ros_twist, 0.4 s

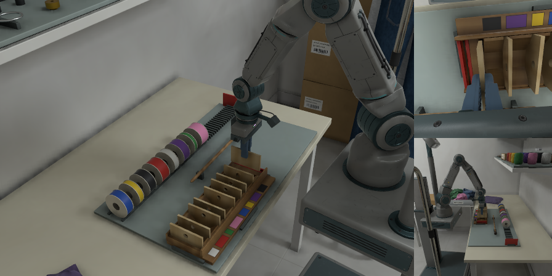R 407 108 118, 0 0 -100, -10 99 0, 5. Base. Camera -146 1001 897, 51 -65 -57, -79 -61 -2

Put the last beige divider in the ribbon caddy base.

twist: {linear: {x: -0.003, y: 0.003, z: -0.008}, angular: {x: 0.01, y: 0.00, z: 0.00}}
gripper: {position: 0.000}
cmd_vel: {linear: {x: 0.000, y: 0.000}, angular: {z: 0.000}}
